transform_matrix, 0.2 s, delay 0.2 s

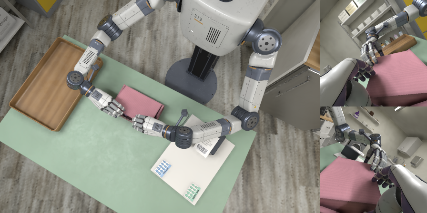R 585 -175 113, -2 53 -85, 4 85 53, 73, tips 18 2 124, 21 88 126, 2 91 125, -13 89 122, -27 89 109. L 571 -27 113, 9 -52 -85, -22 82 -53, 72, tips 16 -2 124, 21 -88 125, 3 -91 125, -12 -89 122, -27 -89 109. Base. Camera 650 124 1055, -19 -13 -97, -56 83 -1
right matrix: -0.999 0.037 -0.022 0.585 0.020 0.848 0.529 -0.175 0.038 0.528 -0.848 0.113; gripper: 0.073; thumb: 0.018 0.002 0.124; index: 0.021 0.088 0.126; middle: 0.002 0.091 0.125; ring: -0.013 0.089 0.122; little: -0.027 0.089 0.109
left matrix: -0.972 -0.215 0.092 0.571 -0.231 0.821 -0.523 -0.027 0.037 -0.529 -0.848 0.113; gripper: 0.072; thumb: 0.016 -0.002 0.124; index: 0.021 -0.088 0.125; middle: 0.003 -0.091 0.125; ring: -0.012 -0.089 0.122; little: -0.027 -0.089 0.109
base: 0.000 0.000 0.000

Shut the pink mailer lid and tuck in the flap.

right matrix: -0.999 0.031 -0.020 0.584 0.018 0.885 0.466 -0.181 0.032 0.465 -0.885 0.111; gripper: 0.055; thumb: 0.013 0.016 0.125; index: 0.021 0.094 0.126; middle: 0.007 0.091 0.126; ring: -0.013 0.095 0.122; little: -0.028 0.095 0.107
left matrix: -0.977 -0.203 0.071 0.570 -0.213 0.863 -0.459 -0.020 0.032 -0.463 -0.886 0.110; gripper: 0.056; thumb: 0.014 -0.013 0.126; index: 0.021 -0.094 0.125; middle: 0.006 -0.092 0.126; ring: -0.012 -0.094 0.122; little: -0.028 -0.096 0.107
